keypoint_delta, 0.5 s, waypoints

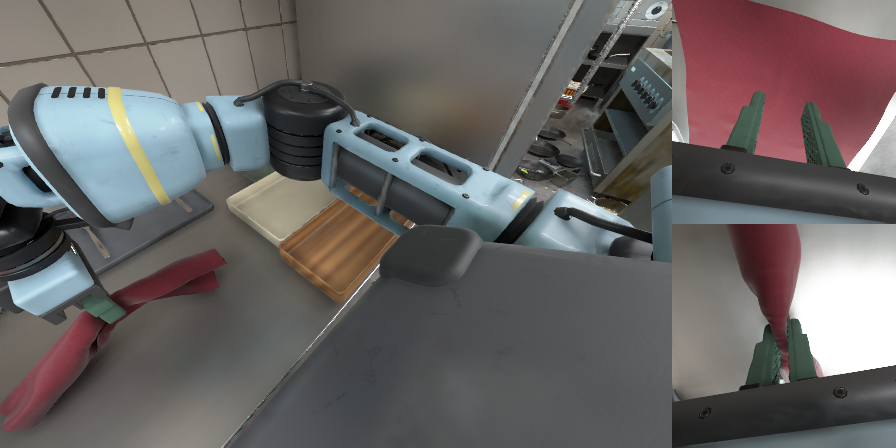R -313 324 151, -1 100 -1, 76 0 -64, 9. L -491 281 -82, 0 100 0, 76 0 -66, 35. Base. Head -49 46. Camera 405, 0 72 70, 100 0 0

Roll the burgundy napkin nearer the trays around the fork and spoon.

R544465529503501498496501504 L500500499501500502501499502 B500500500
